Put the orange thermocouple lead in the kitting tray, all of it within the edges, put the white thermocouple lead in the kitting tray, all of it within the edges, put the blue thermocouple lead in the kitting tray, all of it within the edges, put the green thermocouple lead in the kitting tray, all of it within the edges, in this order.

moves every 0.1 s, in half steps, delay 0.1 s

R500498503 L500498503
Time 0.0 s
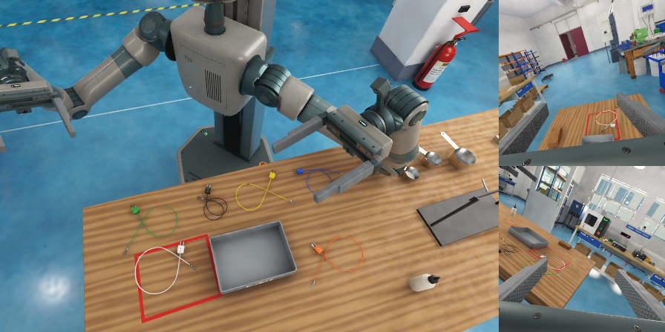C558 R385643351557513419425468442128e343710444 L528615319416518449452518586128e621676374

R500496503 L500494503
R500490503e502492499 L500488503e500490500
R500480503e502482499 L500478503e500480500
R500466503e502470499 L498466504e500468500
R500456503e500458500 L499454506e500456500
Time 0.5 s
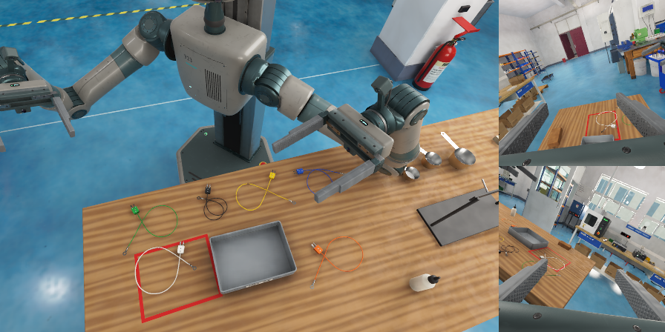C558 R385642351557513419425468442128e343709444 L528614319416518450452518586128e621675374

R500444503e499448498 L499444506e500446500
R500434503e498438497 L500432503e500436497
R498432504e499438496 L500432503e500436497
R498434504e499438496 L500434503e500436497
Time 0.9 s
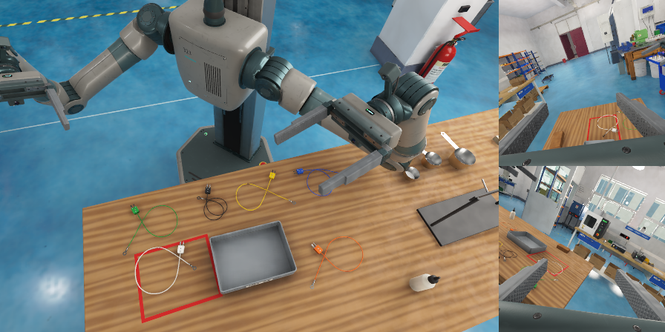C558 R385634351558513419425468442128e343701443 L528606320416518450452518586128e621667374

R500440503e500442497 L500440503e500442500
R500440503e500444500 L498440504e500442500
R500442503e500444500 L498440504e500442500
R500442503e500446500 L498442504e500444500
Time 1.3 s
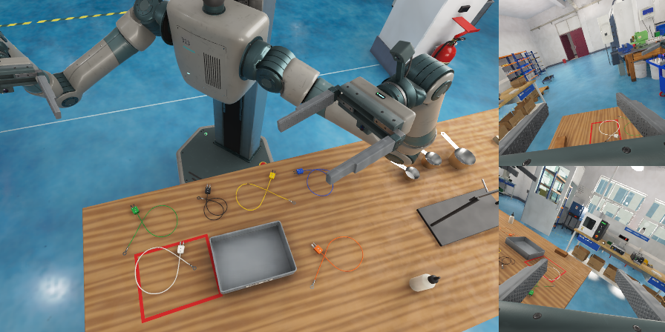C558 R385624351558513419425469442128e343691443 L528596319416518450452518586128e621657374

R500446503e500448500 L500446503e500448500
R500446503e502450499 L500448503e500448500
R498448504e503450500 L500448503e500450500
R498444504e503448500 L501444504e500444500
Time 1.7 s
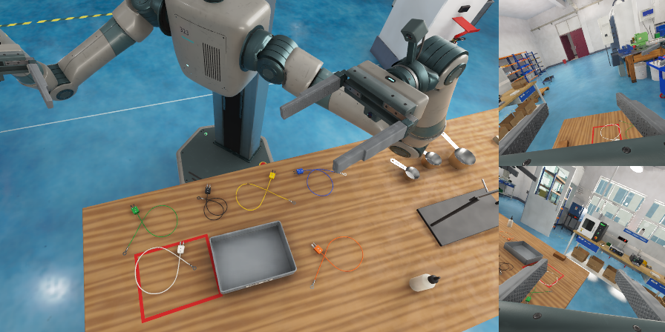C558 R385615351558513419425468442128e343682443 L528587319416518450452518586128e621649374

R501442504e500444500 L499440506e500442500
R501442504e500444500 L499440506e500442500
R500442503e500444500 L498440504e500442500
R498440504e502444499 L500440503e500442500
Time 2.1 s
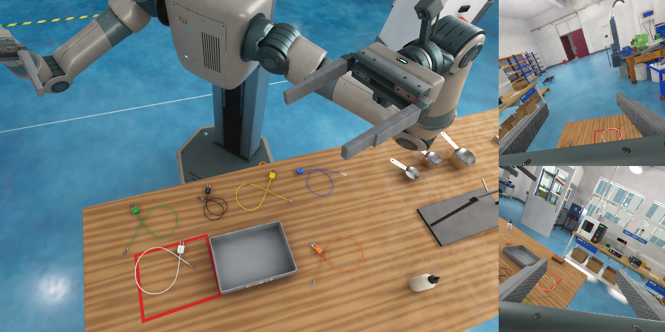C558 R385606351558513419425468442128e343673443 L528578320416518450452518586128e621640374

R498440504e502444499 L500440503e500442500
R500442503e502444499 L500442503e500444500
R500442503e502444499 L498440504e500442500
R500442503e502444499 L498440504e500442500
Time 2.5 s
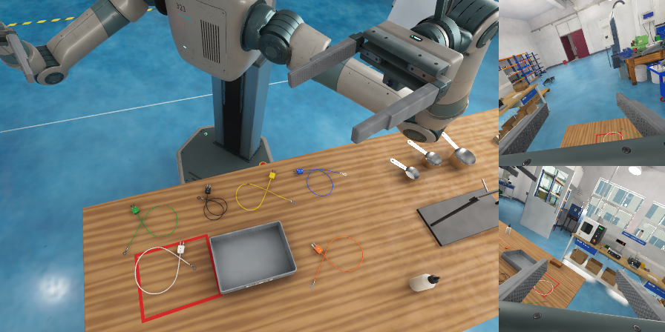C558 R385597351557513419425468442128e343664443 L528569319416518450452518586128e621631374

R500442503e502444499 L498440504e500442500
R500440503e500444500 L500440503e500442500
R500442503e500444500 L501442504e500444500
R498444504e500446500 L501444504e500446500
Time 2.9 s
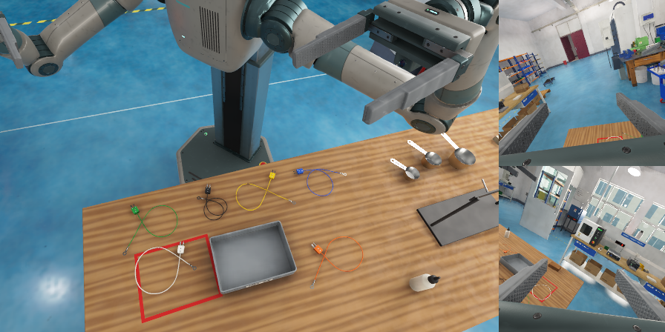C558 R385588351558513419425468442128e343655443 L528560319416518450452518586128e621621374

R498450504e504452502 L499450506e501452502
R499460506e505462504 L498460504e500460503
R501472504e505474504 L498472504e500472503
L500484503
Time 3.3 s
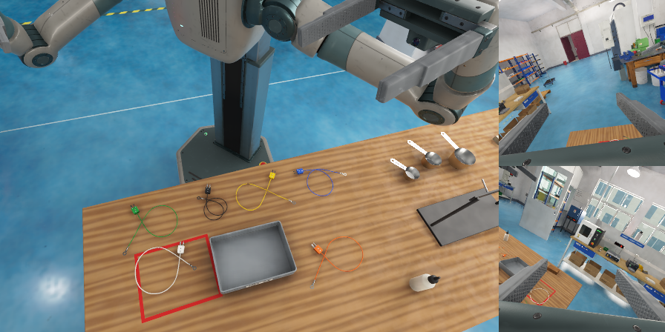C558 R385580351557513419425468442128e343647443 L528552320416518450452518586128e621613374

hold
hold
hold
R498496504
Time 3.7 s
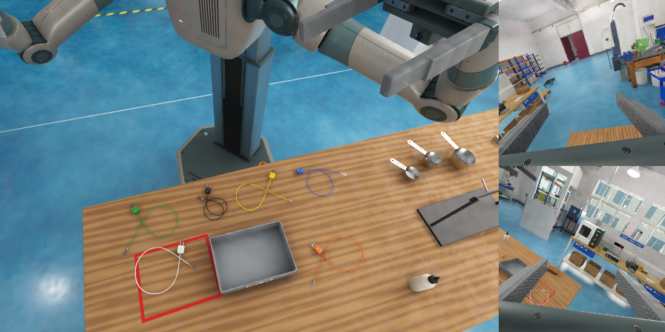C558 R385579351557513419425468442128e344645444 L528550319416518450452518586128e621612374

hold
L499496506500500500490
L506516498502494499500
L517548490504484495489
L530586480508474491500
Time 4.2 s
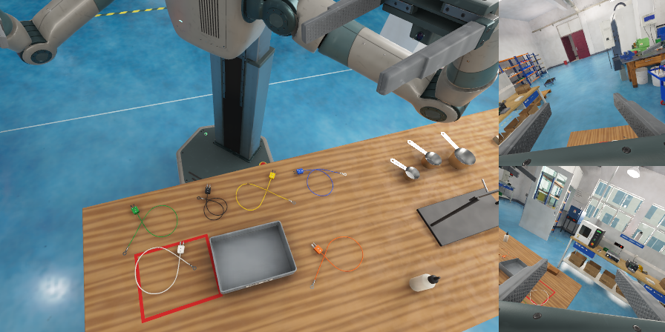C558 R385578351558513419425468442128e344645444 L529551319416519448451518586108e621612374

L541612474513466490490
L547628470516460488500e502572539
L548634467517456490490e502570546
L548636467519456488500
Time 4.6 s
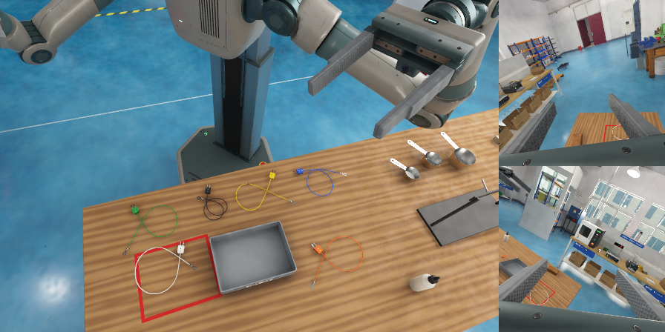C558 R385578351558513419425468442128e343645444 L535569314428526435437515576088e620623378

L548638467520456490490
L549638466518456491500
L549640466520456493490
L549638466520456493500e500544547
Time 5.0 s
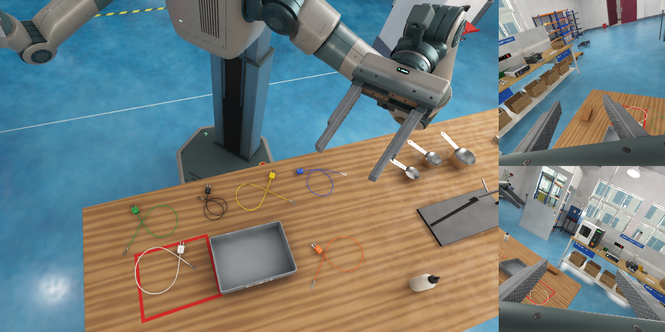C558 R385578351557513419425468442128e344645444 L543592308447537423421511560068e620634386

L549638466521456494491e502534543
L548636464521456494500e503528538
L546636465519456496490e497528530
L542638469520456497500e497522522
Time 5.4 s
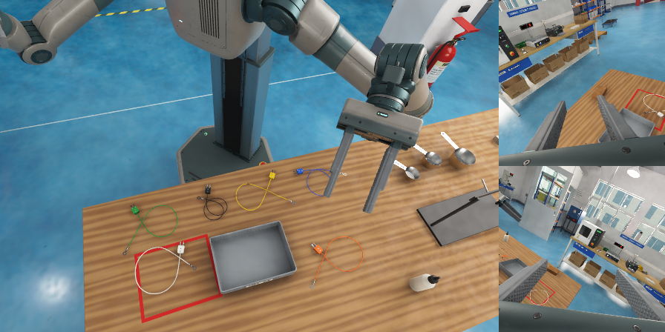C558 R385578351557513419425468442128e343645444 L551614302468547418409508540049e620641394

L538640477520454500490e494522515
L535640486520454500500e492520509
L532640493520454500490e488524504
L532640499521454502500e484526499
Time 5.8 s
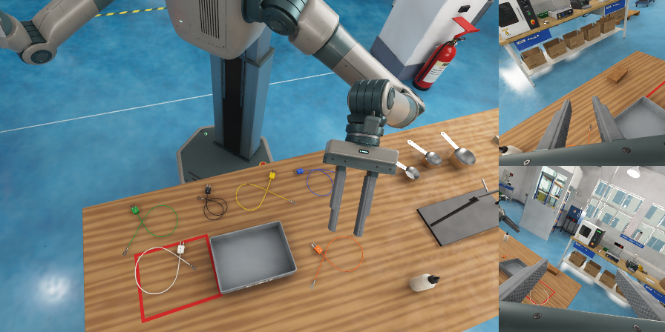C558 R385578351557513419425468442128e343645444 L557637297489557418402505517029e619646397

L530640503521454504490e479532496
L529638506519454506500e475536494
L528636507518456504500
L523630508516460505500
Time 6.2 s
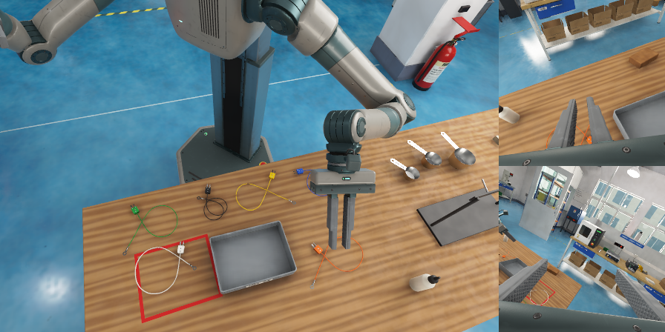C558 R385578351557513419425468442128e343645444 L562660297508565425400502492019e616651398

L518626511515462506500
L511612514512468506500
L504594515511474504500
L500566513508482504500
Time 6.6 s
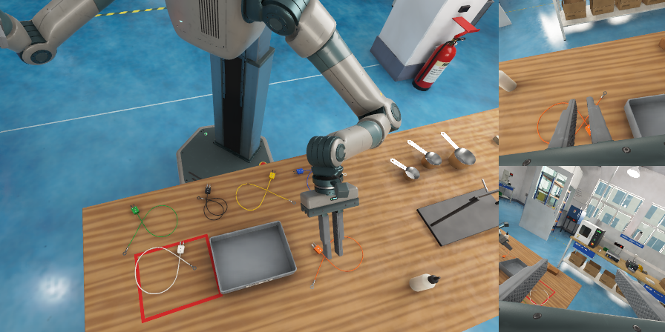C558 R385578351557513419425468442128e343645444 L565679298519571432404500473019e610659398

hold
hold
hold
hold
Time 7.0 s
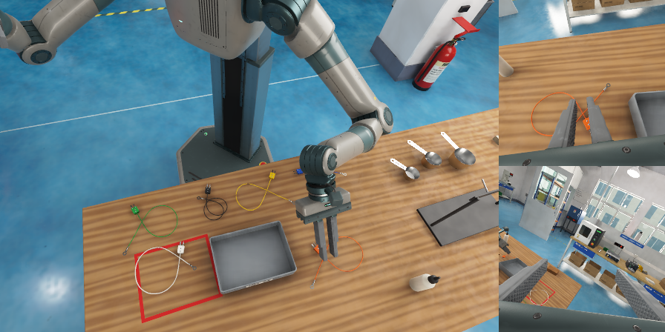C558 R385578351557513419425468442128e343645444 L565687299523574437406500466019e607664399

L500498503
hold
L501496504
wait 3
L500498503e505494496
L501510502e510486497
L501522502e522472496
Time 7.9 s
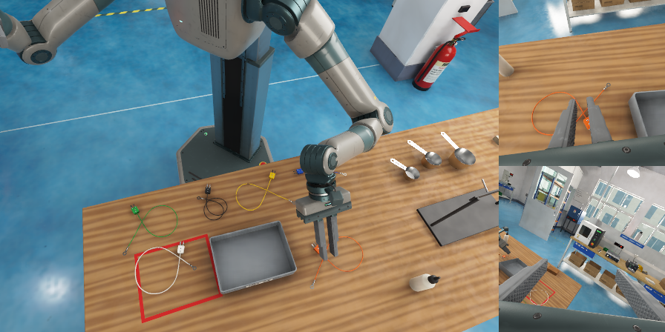C558 R385578351557513419425468442128e343645444 L565687299523574437406500466019e607664399

L503532500e530460493
L501532502e533452488
L501526502e531452484
L501520502e524460485
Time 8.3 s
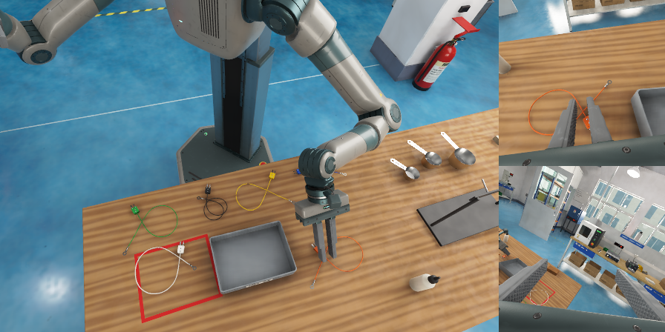C558 R385578351557513419425468442128e343645444 L565691299523574437406500466019e611658398

L500512503
L500504503
hold
hold
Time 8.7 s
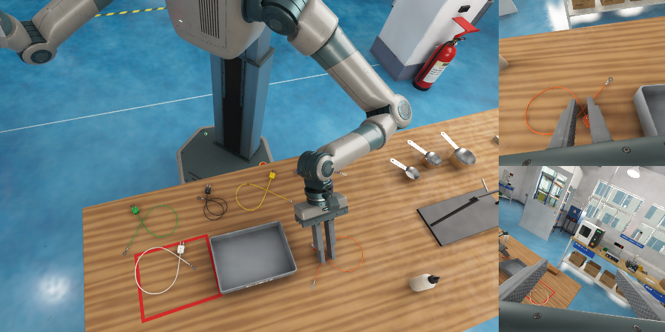C558 R385578351557513419425468442128e343645444 L565694299523574436406500466020e614653397

hold
L500502503502502499480
hold
hold
hold
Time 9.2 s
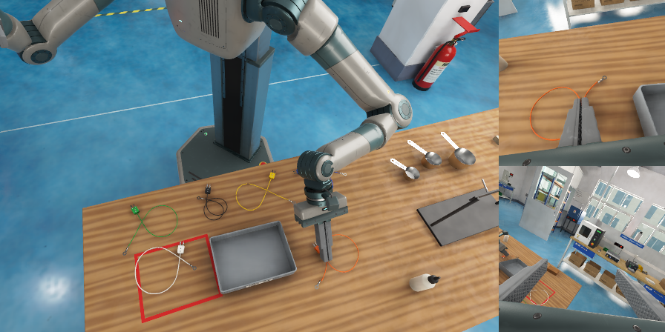C558 R385578351557513419425468442128e343645444 L565694299523574436406500466000e614653397

hold
hold
L497472502501502502500
L494440502501504502500
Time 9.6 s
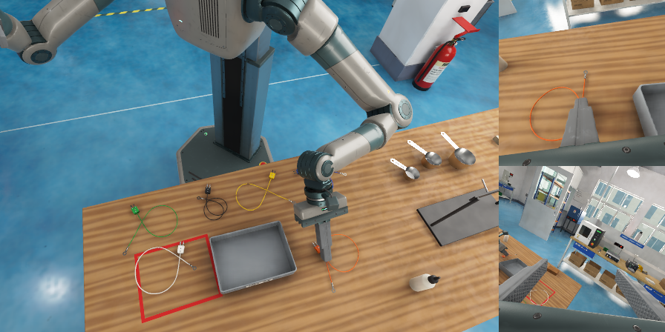C558 R385578351557513419425468442128e343645444 L565694299523574436406501467000e614653397

L488400501500512500500
L482376503500518500500e523440468
L477362502500524500500e526430465
L470362503500528500500e524432465
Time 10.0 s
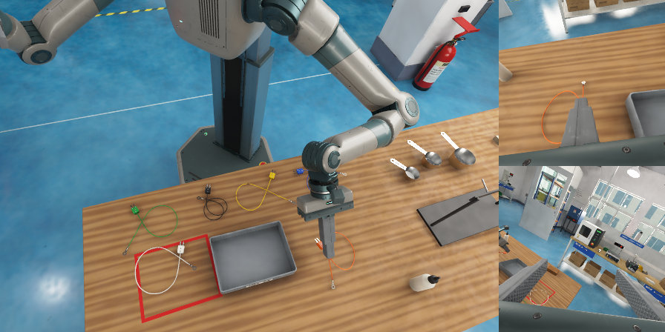C558 R385578351558513419425468442128e343645444 L564682299519574436404500471000e617647394

L457376502500534500500e518440467
L442400503500542500500e511450472
L428428504500546500500
L420452503498550501500
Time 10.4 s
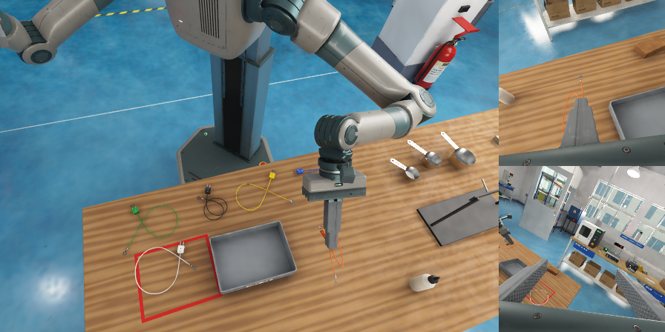C558 R385578351558513419425468442128e343645444 L558662299508574433401500489000e620638389

L415470504498552501500
L412482503498552501500
L411490504500552500500
L411494504500552500500e504466475
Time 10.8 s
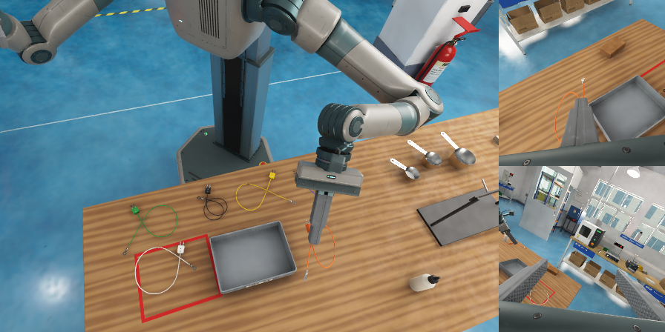C558 R385578351557513419425468442128e343645444 L545656299489574434401500517000e621634386

L409496506501554502500e501460472
L409496506500554503500e500458470
L411496504500552503500e498450464
L415498506500550503500
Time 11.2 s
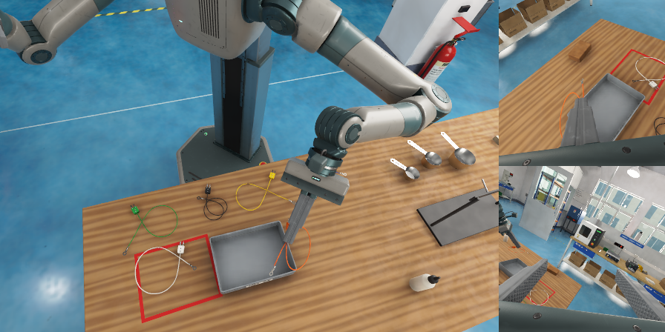C558 R385578351557513419425468442128e343645444 L530656299470574440410500545000e621628382

L428498507500544500500
L442498506500534500500
L465496504500522500500
hold
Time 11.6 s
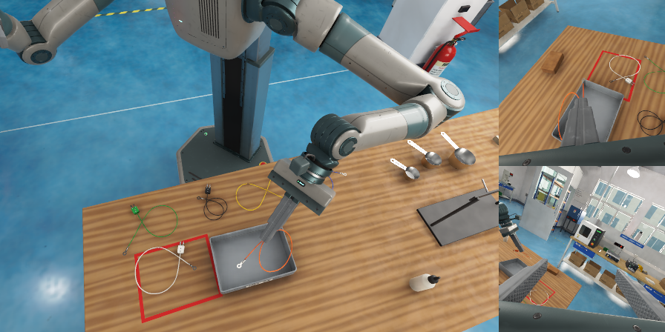C558 R385578351557513419425468442128e343645444 L518656300456574450424500565000e620619376

hold
hold
hold
hold
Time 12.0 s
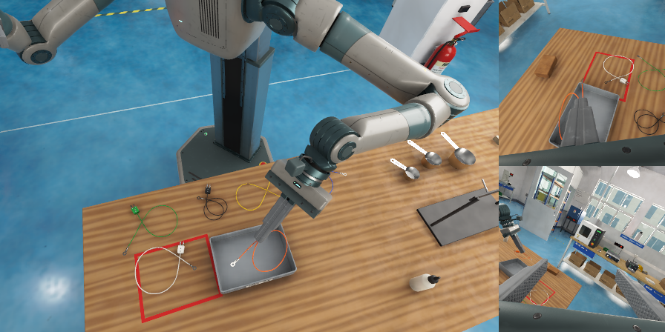C558 R385578351557513419425468442128e343645444 L516655300454574452428500569000e620617375

hold
L496516508498510501500
L495534514498520501500
L495560516500526500500
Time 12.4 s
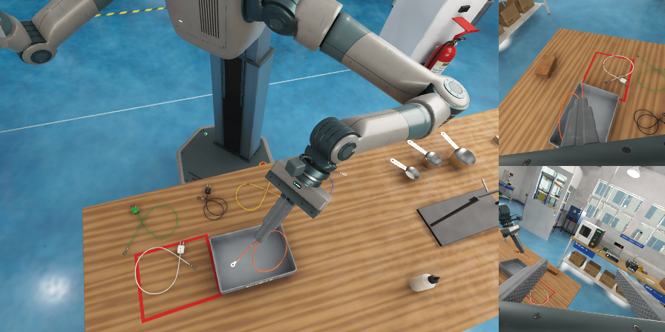C558 R385578351557513419425468442128e343645444 L516656300454574452428500569000e620617375

L495576516500526500500e505512514
L495588514500520500500e502512509
L495590514e500514507
L494586515e495522504
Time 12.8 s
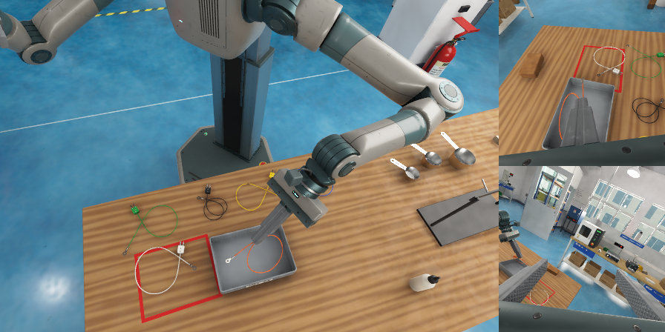C558 R385578351557513419425468442128e343645444 L515667302447574459439500579000e621621378

L492576516e494530505
L492570516e491536504
L492566516e490540507
L492560516
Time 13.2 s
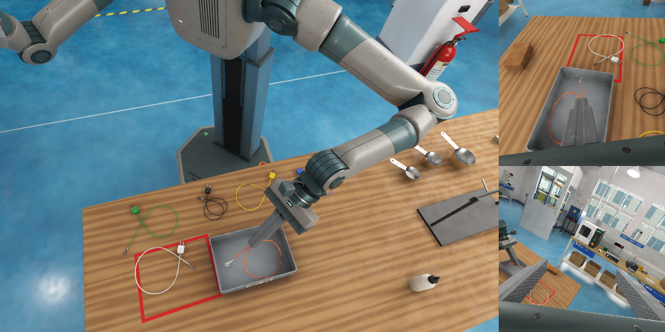C558 R385578351557513419425468442128e343645444 L513681304446574460440500580000e620626379

L494552515
L496534511
hold
hold
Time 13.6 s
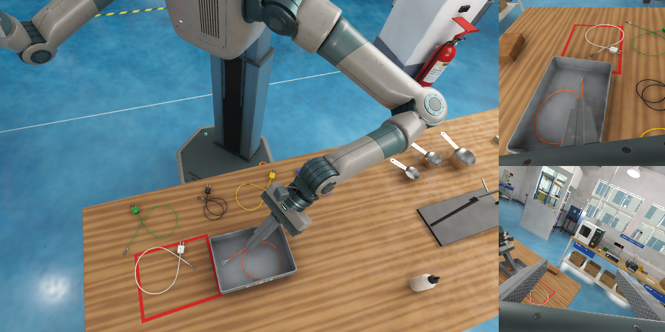C558 R385578351557513419425468442128e343645444 L512690305446574460440500580000e619632381

hold
hold
hold
L500498503
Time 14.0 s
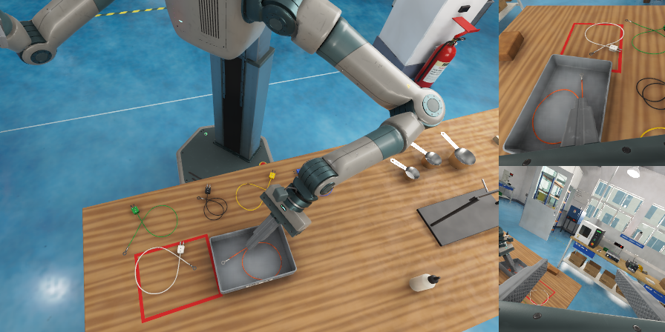C558 R385578351557513419425468442128e343645444 L512691306446574460440500580000e618632381

L500498503500500500514
hold
hold
hold
